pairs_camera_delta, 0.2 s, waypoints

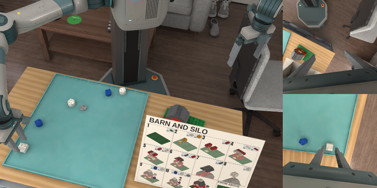R -495 203 1085, -5 61 79, -23 76 -61, 45. L 437 -151 1135, -5 61 79, 91 -29 29, 128. Base. Camera 1064, 6 -61 -79

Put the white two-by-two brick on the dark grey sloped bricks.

R: position x=-1 y=+7 z=+12 | L: position x=+0 y=+0 z=+0 rotation rx=+0.0 ry=-0.1 rz=+0.0 | base forward=+0 left=+0 turn_left=+0.0
